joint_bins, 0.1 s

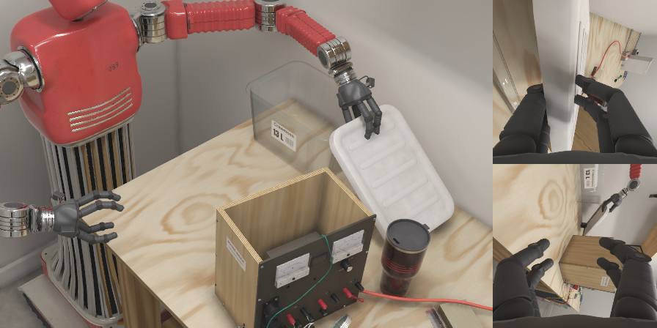R joints 11 65 -16 117 125 -41 -63, 466 -201 1044, 37 90 -24, 9 23 97, 75, tips 18 -46 146, 18 45 147, -18 45 147, -18 -45 147. L joints 96 62 -85 80 78 -54 -159, 708 464 1126, 71 -4 -70, 70 2 71, 0, tips 18 5 144, 18 -7 146, -18 -8 146, -18 4 145. Torso joints 464. Camera 1563 -811 2309, -54 52 -66, 67 75 4

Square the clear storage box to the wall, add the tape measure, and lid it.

128 128 128 128 128 128 128 151 128 128 128 128 128 128 128 128 128 128 128 128 135 130 122 131 135 123 125 0 128 128 128 128 128 128 128 128 128 128 128 128 128
